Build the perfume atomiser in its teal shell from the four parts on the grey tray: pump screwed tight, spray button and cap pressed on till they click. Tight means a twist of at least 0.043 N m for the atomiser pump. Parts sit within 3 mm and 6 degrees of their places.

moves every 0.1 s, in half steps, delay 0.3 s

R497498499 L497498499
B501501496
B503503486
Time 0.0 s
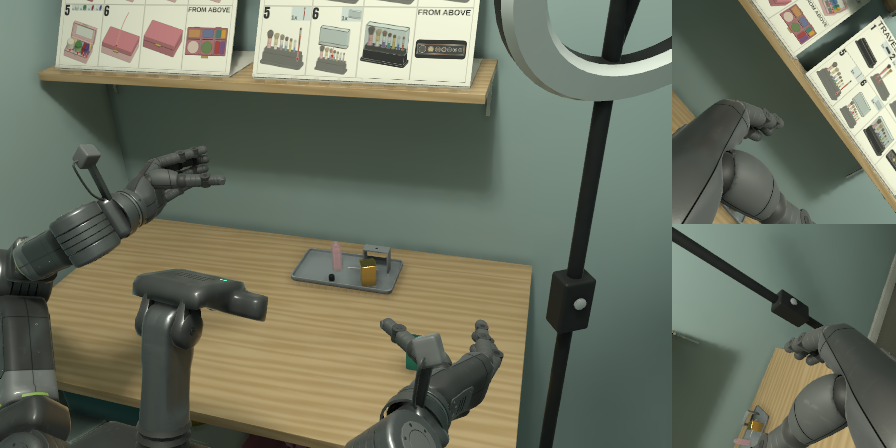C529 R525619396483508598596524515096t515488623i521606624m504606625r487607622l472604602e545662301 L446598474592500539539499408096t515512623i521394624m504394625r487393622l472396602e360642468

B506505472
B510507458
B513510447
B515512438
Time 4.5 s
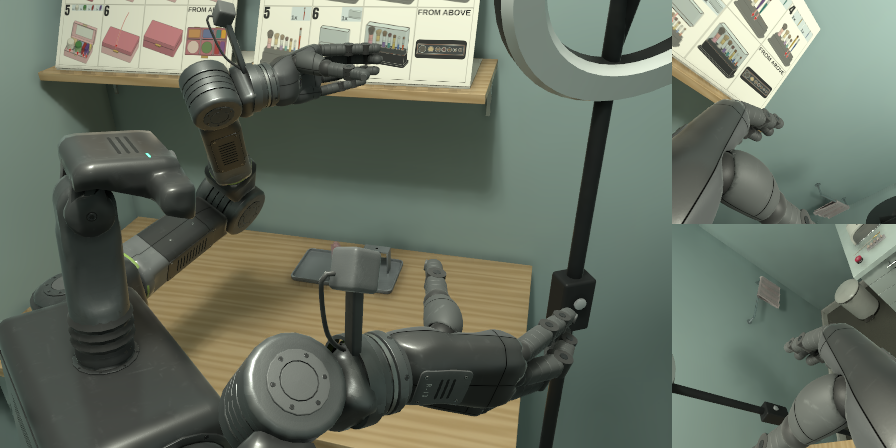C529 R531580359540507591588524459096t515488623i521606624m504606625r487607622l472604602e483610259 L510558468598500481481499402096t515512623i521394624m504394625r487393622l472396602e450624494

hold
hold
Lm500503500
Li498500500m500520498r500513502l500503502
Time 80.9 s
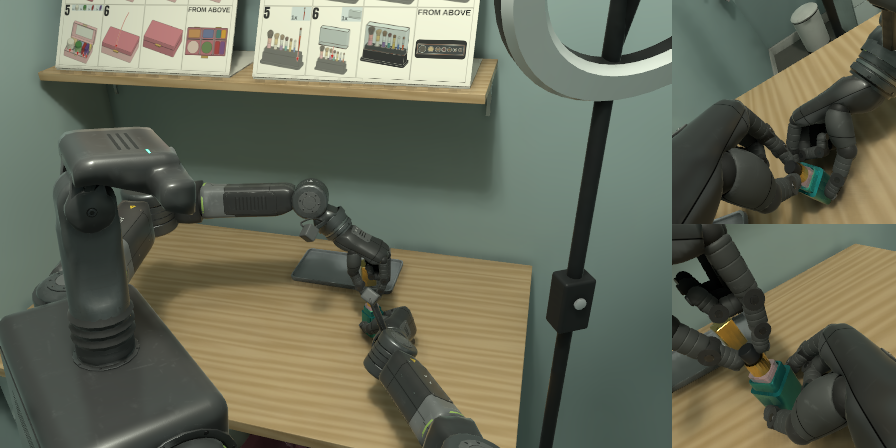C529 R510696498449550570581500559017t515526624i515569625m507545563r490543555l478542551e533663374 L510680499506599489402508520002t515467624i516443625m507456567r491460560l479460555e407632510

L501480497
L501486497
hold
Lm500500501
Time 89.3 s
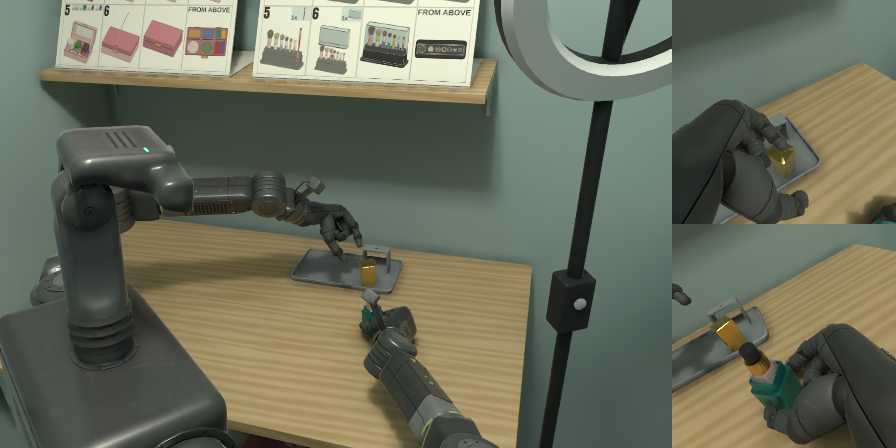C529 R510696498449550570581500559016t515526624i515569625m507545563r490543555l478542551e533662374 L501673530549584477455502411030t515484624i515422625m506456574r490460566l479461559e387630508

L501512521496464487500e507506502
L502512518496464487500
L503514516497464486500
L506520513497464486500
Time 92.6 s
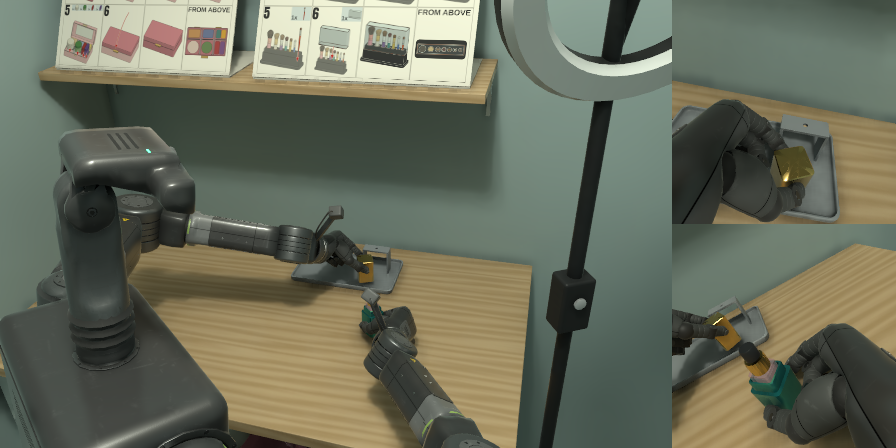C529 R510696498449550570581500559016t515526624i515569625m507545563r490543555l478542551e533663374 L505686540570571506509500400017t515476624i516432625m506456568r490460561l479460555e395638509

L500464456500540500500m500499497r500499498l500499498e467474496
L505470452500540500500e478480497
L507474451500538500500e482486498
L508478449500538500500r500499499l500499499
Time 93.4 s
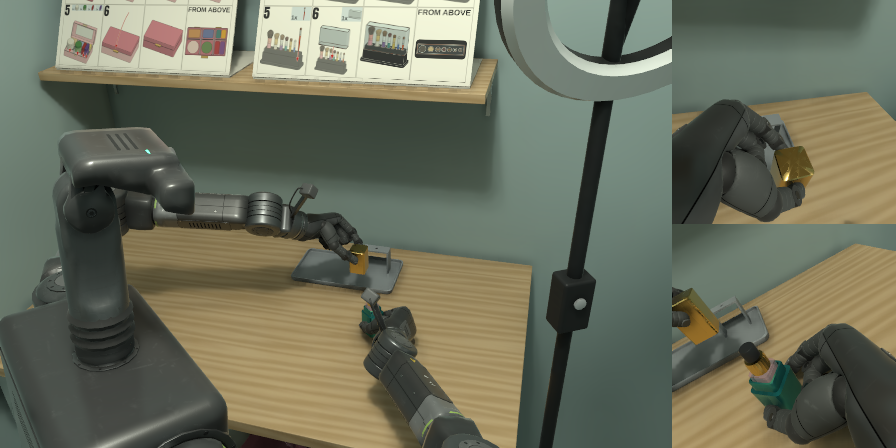C529 R510696498449550570581500559016t515526624i515569625m507545563r490543555l478542551e533663374 L504671521563571469456500410017t515476624i516432625m506455563r490458556l478458551e384631508

L513484445500540500500
L513488445500540500500
L515490444500540500500
L514498449500536500500
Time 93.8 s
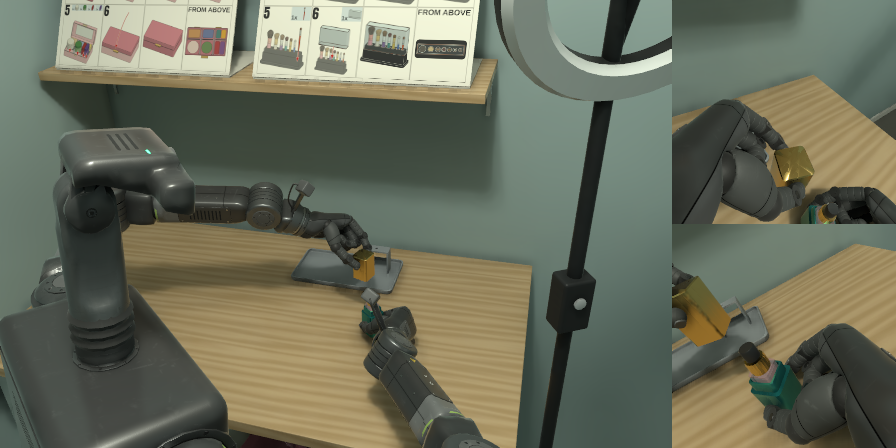C529 R510696498449550570581500559016t515526624i515569625m507545563r490543555l478542551e533663374 L507668510552571452432500426017t515476624i516432625m506455563r490457556l478458551e386630508

L510518467500522500500
L502538487500508500500
L499540496e506508500
L499530498
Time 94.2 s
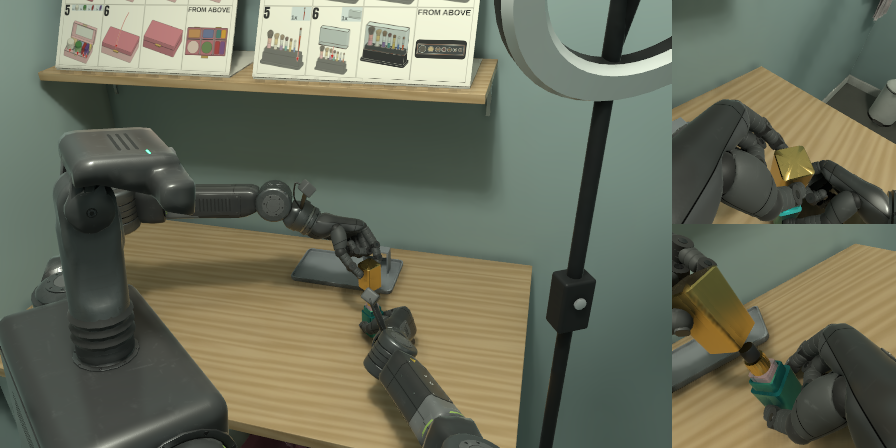C529 R510696498449550570581500559016t515526624i515569625m507545563r490543555l478542551e533663374 L509668500540571441417500444017t515476624i516432625m506455563r490457556l478458551e391632509

L501512497
L499504498
hold
hold
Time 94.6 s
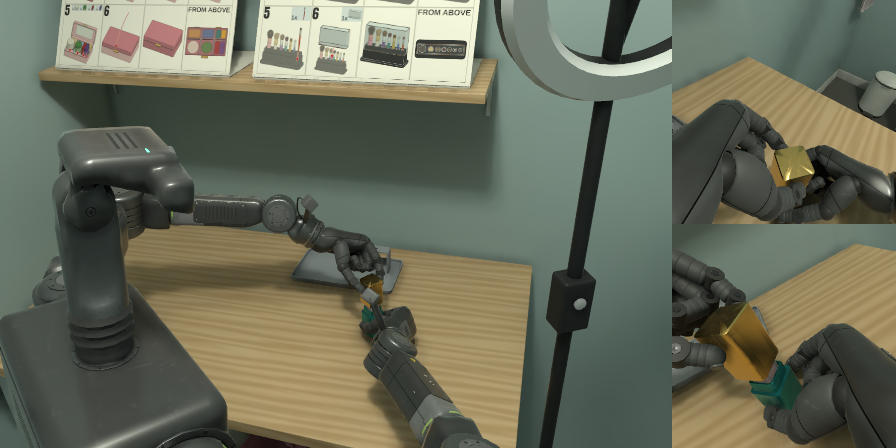C529 R510696498449550570581500559016t515526624i515569625m507545563r490543555l478542551e533663374 L509675500539570441416500445017t515476624i516432625m506455563r490457556l478458551e392633509

L499500498
L501504497503502501500
L503508497
L501510497
L499510498
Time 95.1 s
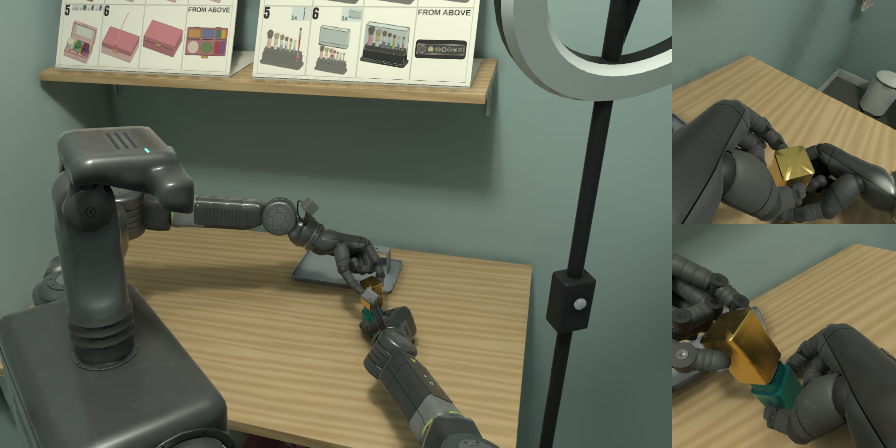C529 R510696498449550570581500559016t515526624i515569625m507545563r490543555l478542551e533663374 L509676500539571441416500446017t515476624i516432625m506455563r490457556l478458551e392633509

L499508498
L501508497
L501508497
L499506496
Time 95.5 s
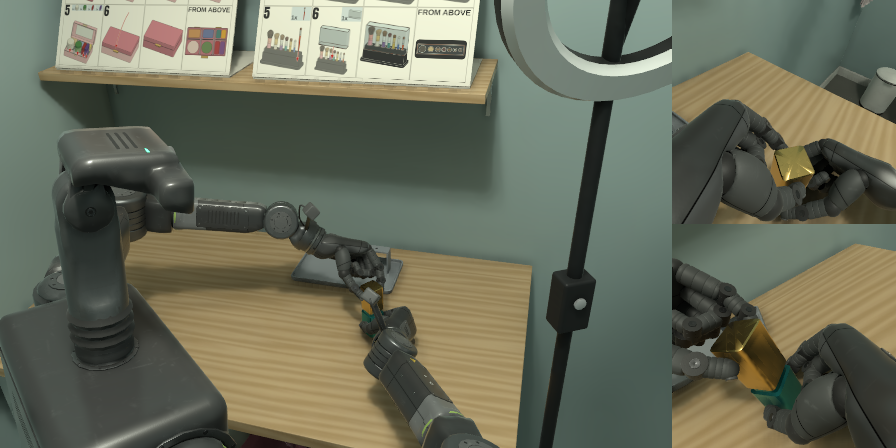C529 R510696498449550570581500559016t515526624i515569625m507545563r490543555l478542551e533663374 L509679500538571441416500446017t516476624i516432625m506455563r490457556l478458551e393634509

L499502496
hold
hold
Lt500493499i500507499
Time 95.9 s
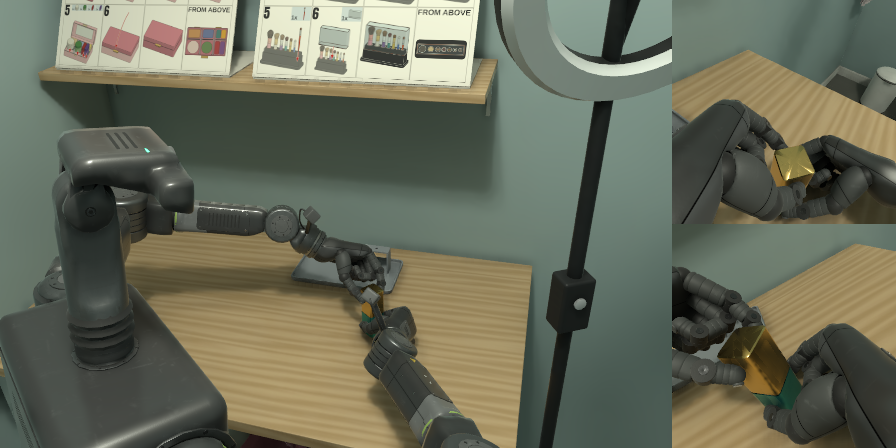C529 R510696498449550570581500559016t515526624i515569625m507545563r490543555l478542551e533663374 L509680500538571441416500446017t516476624i516432625m506455563r490457556l478458551e393635509

Lt499500500i500501500
Lt500501500i500499500
Lt500502500i500499500
Lt500502500i500498500
Lt500503500i500498500
Lt500503500i500496500
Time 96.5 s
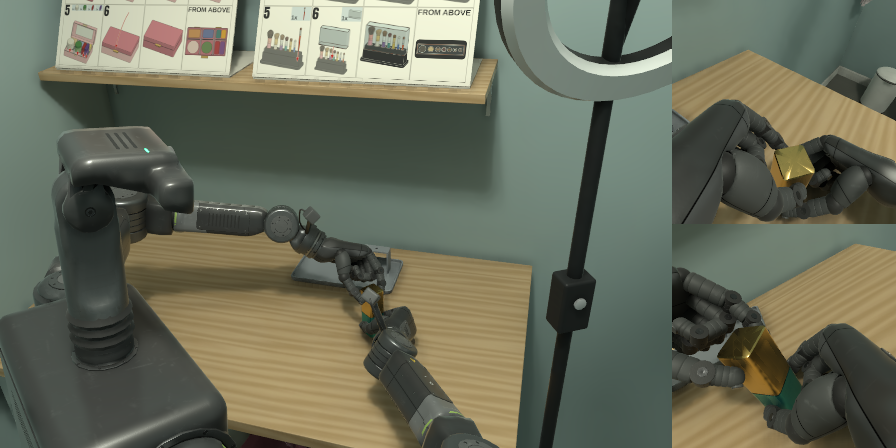C529 R510696498449550570581500559016t515526624i515569625m507545563r490543555l478542551e533663374 L509681500538571441416500446021t516478625i515430626m506455563r490457556l478458551e393635509

Lm500501505r500500503l500501501
Lt499501500m500502507r500502506l501502505
Lm500502508r500501504l501502504
L501482497m500500506r500502505l501501506
L499454498m500499504
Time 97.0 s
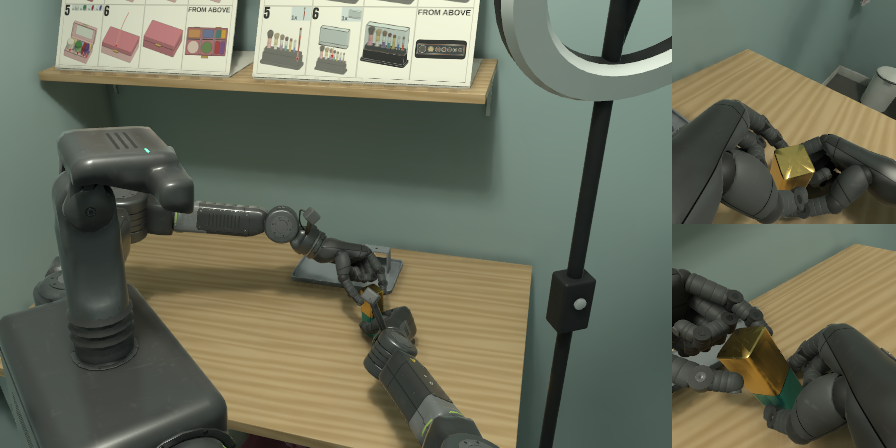C529 R510696498449550570581500559016t515526624i515569625m507545563r490543555l478542551e533663374 L509681500538571441416500446025t516481625i515426626m507456567r490457559l478459552e393635509

L494448494r500502503l500501504
L483472487503500503500r500500502l500500502
L475494481m500500501r500500502
L473498477503500503500
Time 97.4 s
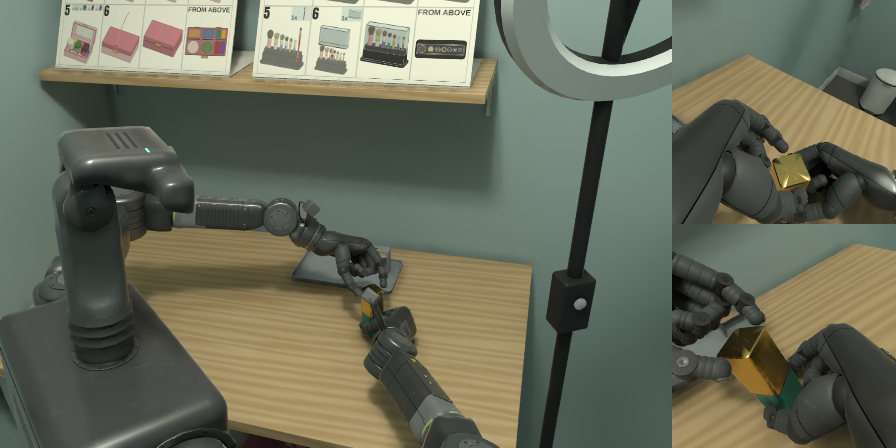C529 R510696498449550570581500559016t515526624i515569625m507545563r490543555l478542551e533663374 L509673499538571441416500446025t515481625i515426626m506456573r490460565l478461559e392633509

L479502482
L490506491
L497512497
L497514499
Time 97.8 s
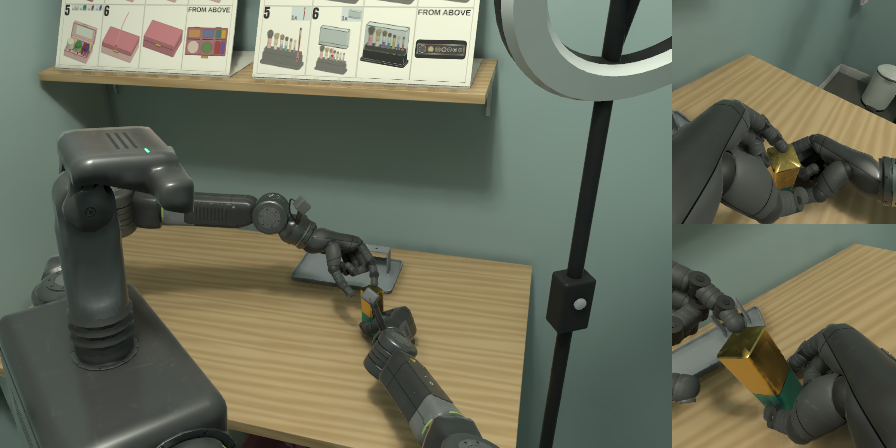C529 R510696498449550570581500559016t515526624i515569625m507545563r490543555l478542551e533663374 L504674496537573443416500446025t515481625i515426626m507456574r490460566l478461560e387631509

L495520497i499499500
L494530496
L494538496
L492546494i497498500
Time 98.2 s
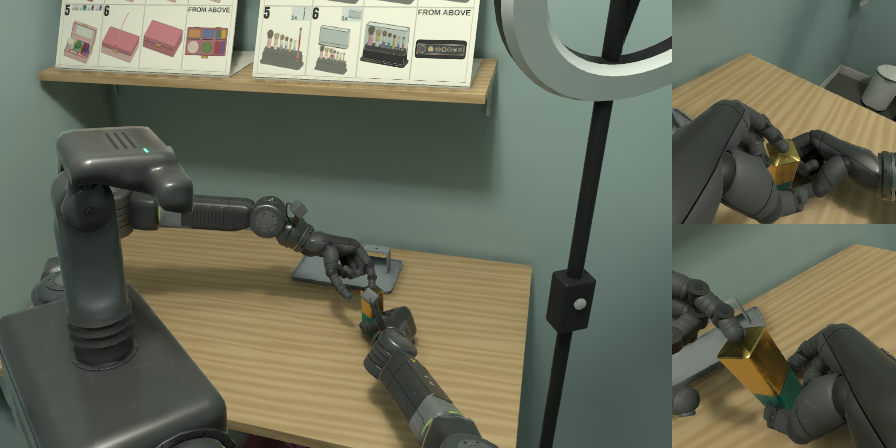C529 R510696498449550570581500559016t515526624i515569625m507545563r490543555l478542551e533663374 L504675496539573443416502446025t515481625i517426625m507456574r490460566l478461560e387632508

L492548494
L492548494i495498501
Li494499501
Li493499501
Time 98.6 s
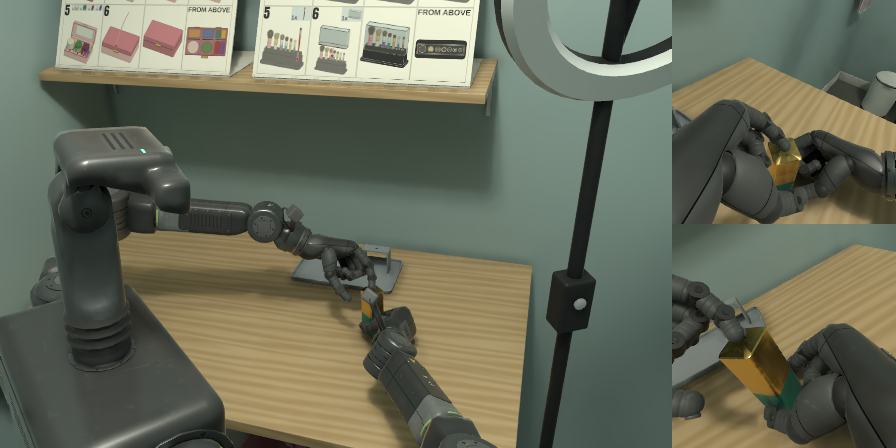C529 R510696498450550570581500558016t515526624i515569625m507545563r490543555l478542551e533663375 L503676497541572444416505445025t515481625i519425625m506456574r490460566l478461560e386633508

hold
Rt501510498i502489498 L496540495i492499500e511496503
R502500499t500499500i500499500 L498530494i491499500
Ri500501500 L502518493
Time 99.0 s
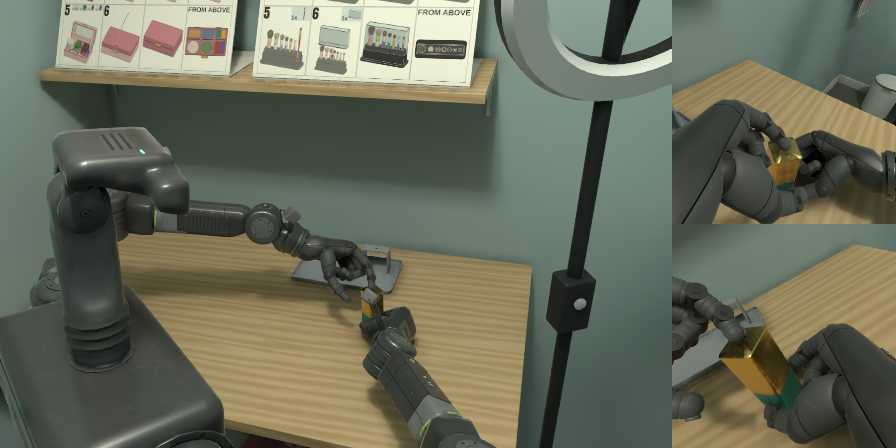C529 R510696498450550570581500558016t515526624i515570625m507545563r490543555l478542551e533663375 L503676497542571444417506445025t515481625i519425626m506456574r490460566l478461560e385634508

Rt500499500i500501500 L503510495
Rt500498500i500501500 L501500497i494499500
Rt500498500i500502500 L501492497
R504488492t500494500i500505500m500500501r500500501l500500501 L501480497t500504500i495494500
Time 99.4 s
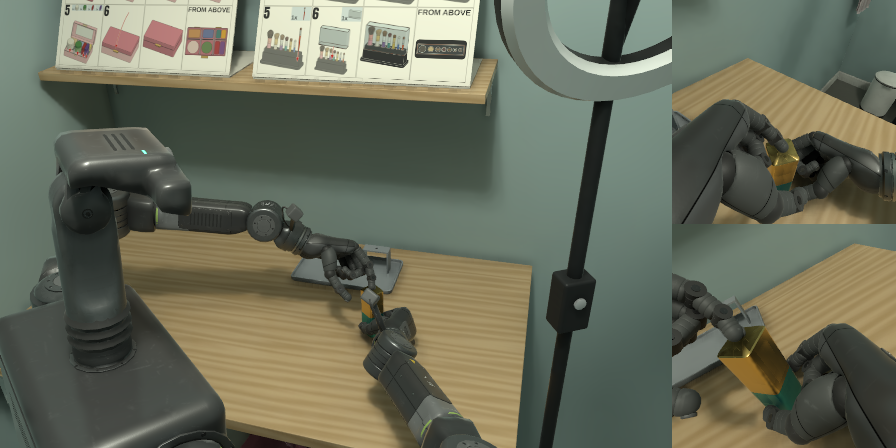C529 R510696498449550570581500558020t515524624i515572625m507545563r490543555l478542551e533663374 L504674496539573443416503446025t515481625i514426626m507456574r490460566l478461560e386632508

R511476482t500489500i500510500m500499505r500499504l500499504 L499468498t500507500i495491499
R519464468i500508500m500500506r500497505l501497504 L491456510i500495499
R525458460i500504500m500500506r500498506l500499504 L478448529i502499499
R532450451i500501500m500500505r500499503l500500503 L468444544
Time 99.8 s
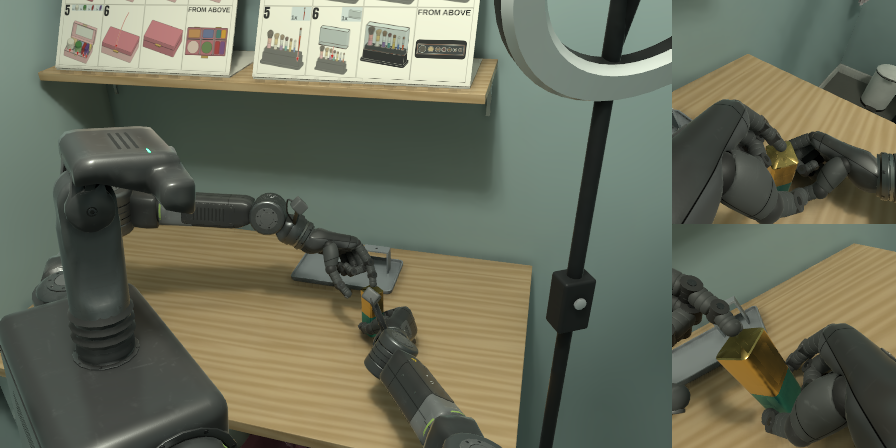C529 R512694496449550570581500558031t515516624i515579625m507544566r490542558l478541553e534661373 L503670497537573443416500446034t515486625i513417626m507456574r490460566l478461560e387631508

R541440440m500499504r500500502l500500503e540446444 L465444552
R547434433m500499503r500500502e542434435 L465444554
R549430431l501500502e536430431 L463442554
R535446446m500500501r500500502e523446448 L471456539
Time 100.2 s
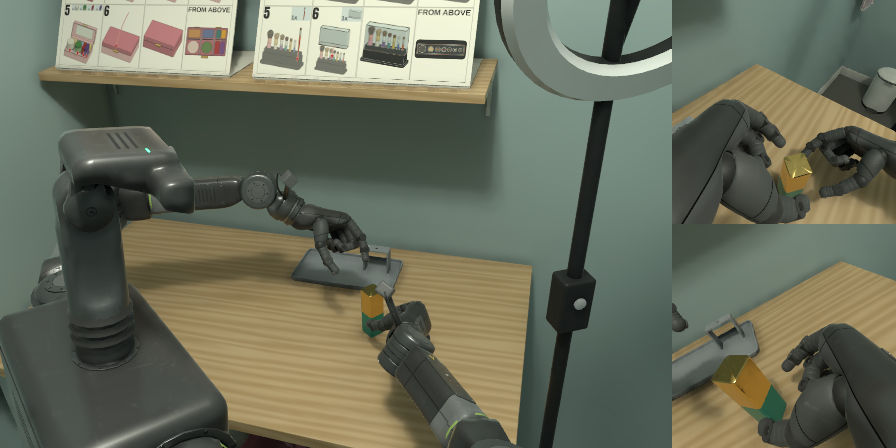C529 R520682485450550570581500558036t515512624i515582625m507544573r490540563l478539557e542653363 L497659507537573443416500446036t515488625i515418625m507456574r490460566l478461560e382629507

R516474472r500500502 L485478518
R502494493l500499501
hold
L501498497
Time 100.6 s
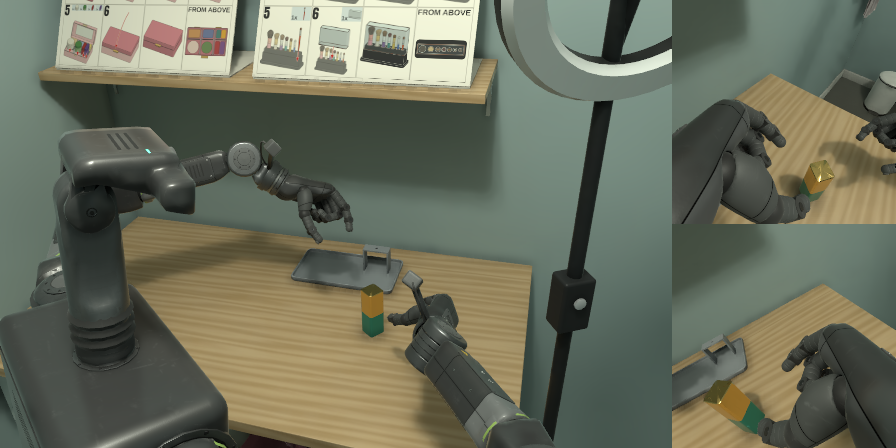C529 R526673476450550570581500558036t515512624i515582625m507544574r490540565l479540559e547643352 L492651514537573443416500446036t515488625i515418625m507456574r490460566l478461560e379628507

hold
hold
L501498496
L501498496
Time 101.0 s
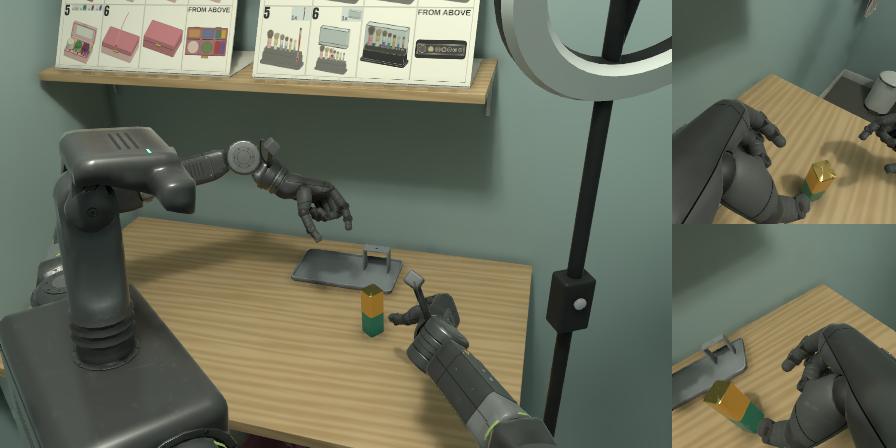C529 R526674477449550570581500559036t515512624i515582625m507544574r490540566l478539560e547642352 L492651514537573443416500446036t515488625i515418625m507456574r490460566l478461560e379628507

hold
hold
hold
hold
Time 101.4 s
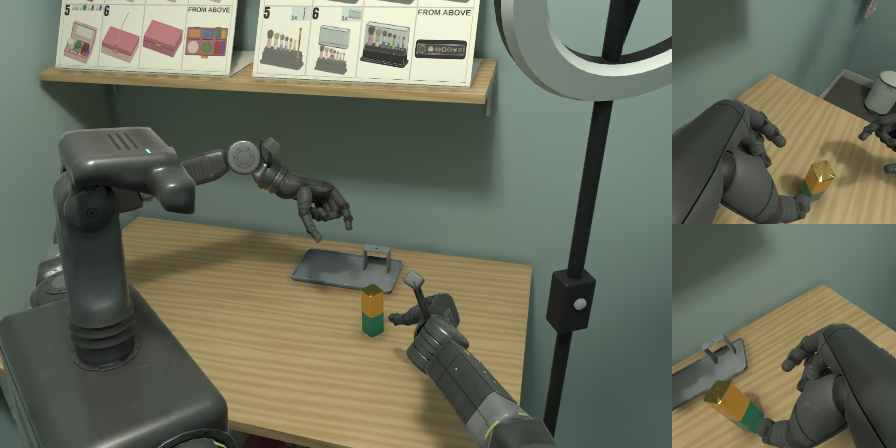C529 R526674477449550570581500558036t515512624i515582625m507544574r490540566l478539560e547642352 L492651514537573443416500446036t515488625i515418625m507456574r490460566l478461560e379628507

hold
hold
hold
hold
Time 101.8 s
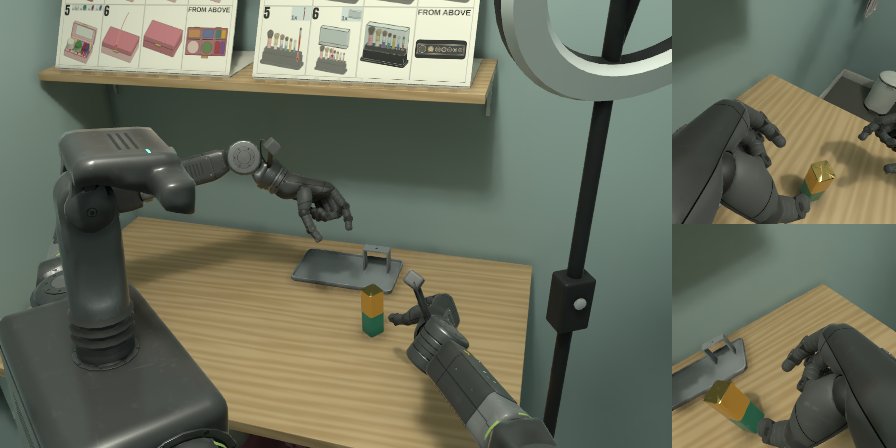C529 R526674477449550570581500558036t515512624i515582625m507544574r490540566l478539560e547642352 L492651514537573443416500446036t515488625i515418625m507456574r490460566l478461560e379628507

done
